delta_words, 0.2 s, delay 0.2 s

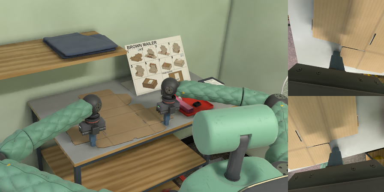R 163 958 1472, -1 100 0, 87 1 49, 0. L -187 959 1272, 0 100 0, 87 0 49, 0. Base. Camera 972, 2 48 88, 100 -5 0

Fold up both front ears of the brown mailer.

R left 7 up 12 near 5 tipnear 1 tipleft 2 L right 7 up 11 away 4 tipaway 1 tipright 2 B500500500
